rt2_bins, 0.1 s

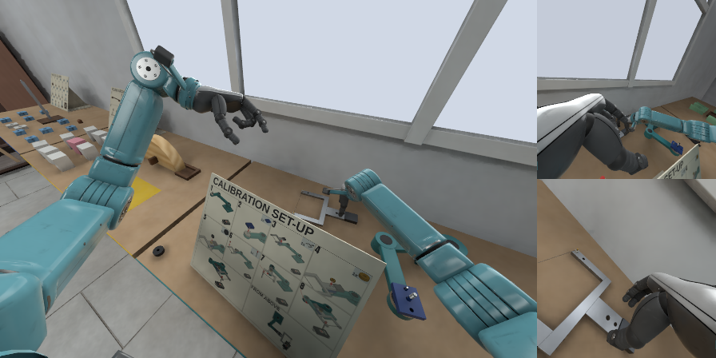R 678 -104 49, 0 0 -100, 99 -10 0, 56, tips 15 12 124, 21 82 125, 4 83 125. L 500 172 385, -41 -71 -58, -87 50 0, 43, tips 15 -7 124, 15 -87 126, 6 -43 74. Base. Head 17 39. Camera 159 25 551, 75 23 -63, 29 -96 0

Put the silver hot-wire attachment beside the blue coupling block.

0 128 129 122 128 128 128 107 128 128 128 128 128 128 128 128 128 128 128 128 128 128 128 142 128 128 128 128 128 128 128 128 128 128 128 128 128 128
